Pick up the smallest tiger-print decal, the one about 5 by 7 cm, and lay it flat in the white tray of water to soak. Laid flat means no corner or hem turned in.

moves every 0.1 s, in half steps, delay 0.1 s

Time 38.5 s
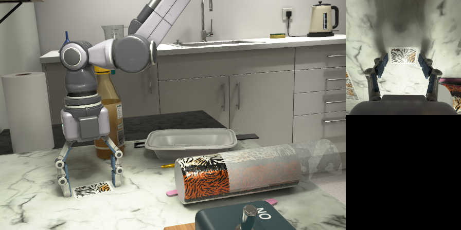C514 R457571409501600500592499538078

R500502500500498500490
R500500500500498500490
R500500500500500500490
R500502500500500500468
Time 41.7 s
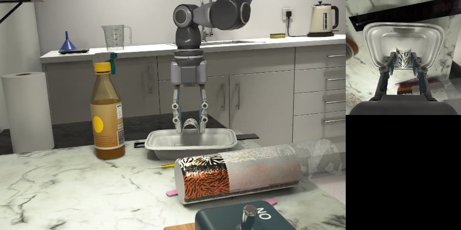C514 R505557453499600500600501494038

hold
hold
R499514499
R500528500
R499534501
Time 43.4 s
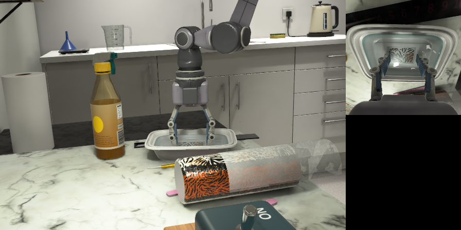C514 R505568453500600500600500494076

R500494500
R500482500
R500468500
R500448500
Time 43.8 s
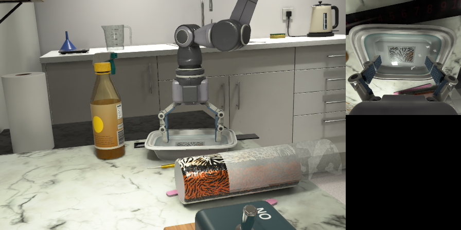C514 R505566453500600500600500494106

R500432500
R500422500
R500422500
R500432500
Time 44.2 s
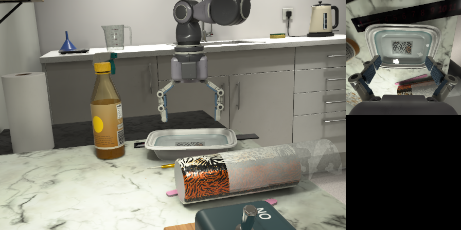C514 R505552453500600500600500494106

R500448500
R500470500
hold
hold
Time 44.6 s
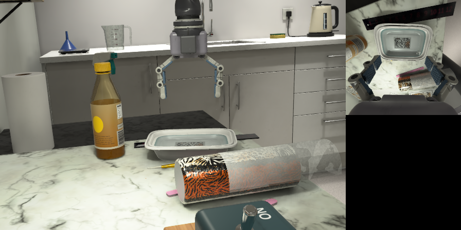C514 R505540453500600500600500494106

hold
hold
hold
hold
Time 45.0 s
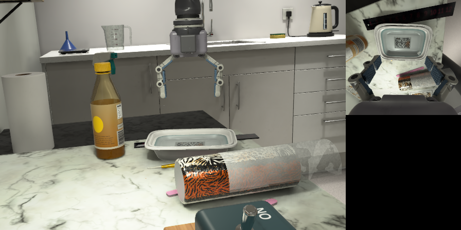C514 R505540453500600500600500494106

hold
hold
hold
hold
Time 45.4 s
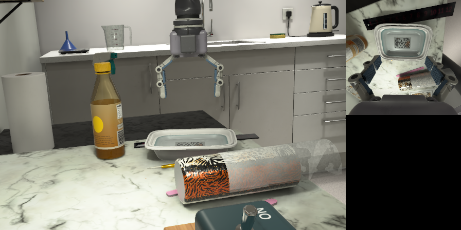C514 R505540453500600500600500494106

hold
hold
hold
hold
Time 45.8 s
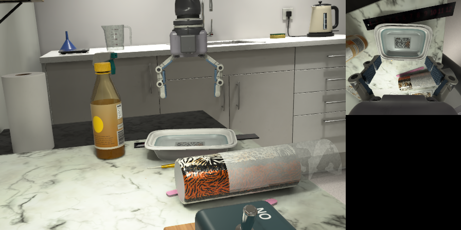C514 R505540453500600500600500494106

hold
hold
hold
hold
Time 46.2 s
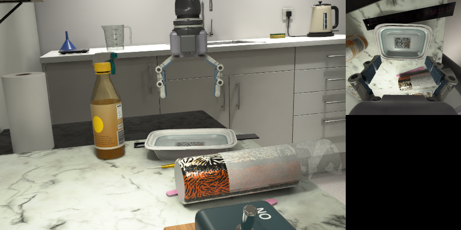C514 R505540453500600500600500494106

done
